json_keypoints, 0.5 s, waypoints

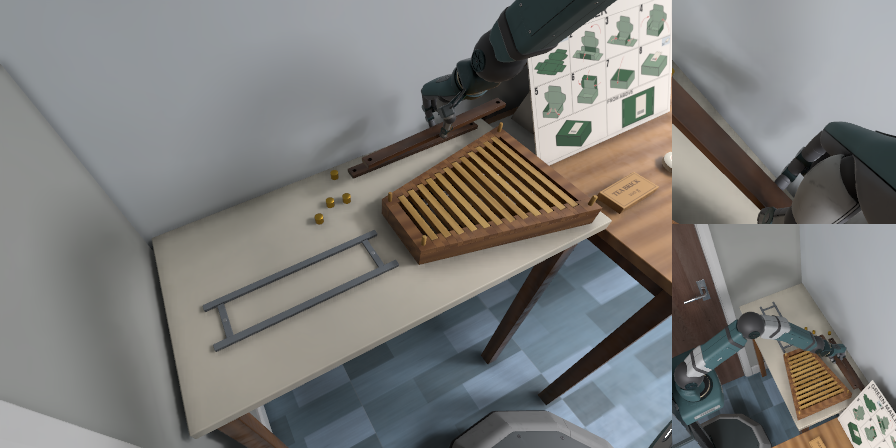R 701 -107 99, 2 -11 -99, 100 -4 3, 13, tips 15 26 124, 15 63 125, 7 45 63. Base. Camera 222 357 594, 58 -25 -78, -49 -87 -9
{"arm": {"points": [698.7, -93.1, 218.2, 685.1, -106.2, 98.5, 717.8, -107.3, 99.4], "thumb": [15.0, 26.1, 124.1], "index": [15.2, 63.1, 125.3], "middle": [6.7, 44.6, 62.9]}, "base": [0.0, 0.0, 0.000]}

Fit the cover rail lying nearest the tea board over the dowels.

{"arm": {"points": [642.8, -67.4, 233.1, 635.3, -94.1, 115.9, 655.1, -91.8, 115.9], "thumb": [15.9, 37.6, 121.4], "index": [17.0, 53.7, 122.7], "middle": [6.6, 44.7, 63.0]}}
